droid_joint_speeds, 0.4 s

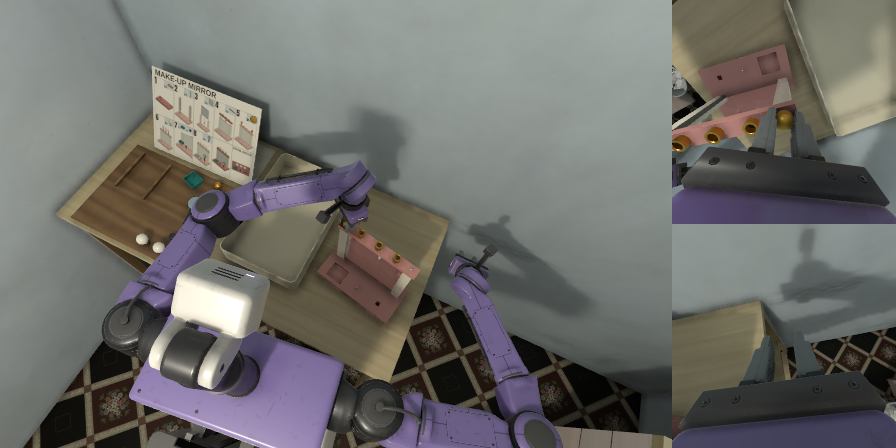R joints 83 89 81 114 -121 -51 -110, 553 -440 925, 70 -12 -71, -17 -98 -1, 30. L joints 86 -1 109 72 28 136 153, 496 -77 1041, 0 0 -100, 71 70 1, 24. Torso joints 751. Base. Camera 45 -143 1935, 44 10 -89, 30 -95 4

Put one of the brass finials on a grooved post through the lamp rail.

[0.00, 0.00, 0.00, 0.00, 0.00, 0.00, 0.00, 0.69, 0.17, 0.05, -0.22, -0.01, 0.42, -0.26, -1.81, 0.81, -0.001, 0.000, 0.000, 0.000]
